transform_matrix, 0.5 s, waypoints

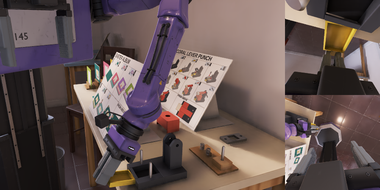R 333 -132 1134, 0 0 -100, 0 -100 0, 94. L 333 -15 819, -26 -51 -82, 90 -44 -1, 13. Base. Camera 727 -351 1190, -59 75 -30, 79 61 -1
right matrix: 1.000 0.001 0.001 0.333 0.001 -1.000 0.000 -0.132 0.001 0.000 -1.000 1.134; gripper: 0.094
left matrix: 0.356 0.898 -0.259 0.333 0.736 -0.440 -0.514 -0.015 -0.575 -0.008 -0.818 0.819; gripper: 0.013
base: 0.000 0.000 0.000

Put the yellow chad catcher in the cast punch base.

right matrix: 1.000 0.001 0.000 0.333 0.001 -1.000 0.000 -0.133 0.000 0.000 -1.000 1.134
left matrix: 0.446 0.868 -0.220 0.331 0.778 -0.497 -0.383 -0.007 -0.442 0.000 -0.897 0.806; gripper: 0.000
base: 0.000 0.000 -0.001
